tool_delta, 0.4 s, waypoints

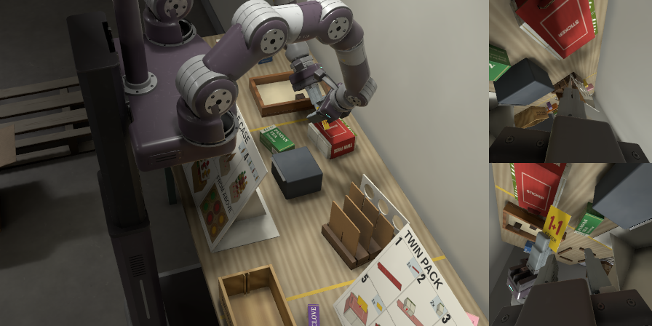R 200 1114 1308, -37 76 54, -51 32 -80, 44. L 218 1156 1371, 38 65 -66, 83 -56 -6, 0. Base. Camera 1316, 0 71 70, 100 0 0

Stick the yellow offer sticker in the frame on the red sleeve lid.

R516490510464505450515 L538520492507499558504
